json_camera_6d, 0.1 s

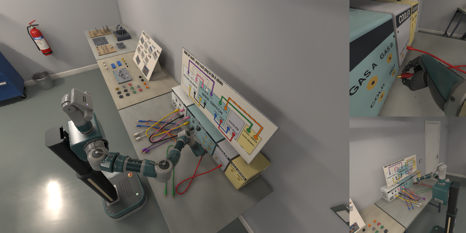R 219 258 1202, 47 36 81, 48 67 -57, 3, tips 16 33 124, 26 57 126, 6 45 63, -10 44 56, -22 42 51. Base. Camera 1979, 1 -65 -76
{"arm": {"position": [0.219, 0.258, 1.202], "rotation": [0.743, -0.653, -0.144, 0.476, 0.668, -0.572], "gripper": 0.003, "thumb": [0.016, 0.033, 0.124], "index": [0.026, 0.057, 0.126], "middle": [0.006, 0.045, 0.063], "ring": [-0.010, 0.044, 0.056], "little": [-0.022, 0.042, 0.051]}, "base": [0.000, 0.000, 0.000]}

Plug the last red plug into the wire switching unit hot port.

{"arm": {"position": [0.219, 0.257, 1.202], "rotation": [0.743, -0.653, -0.144, 0.476, 0.668, -0.573], "gripper": 0.000, "thumb": [0.022, 0.052, 0.118], "index": [0.020, 0.036, 0.116], "middle": [0.006, 0.045, 0.063], "ring": [-0.010, 0.043, 0.055], "little": [-0.021, 0.042, 0.051]}, "base": [0.000, 0.000, 0.000]}
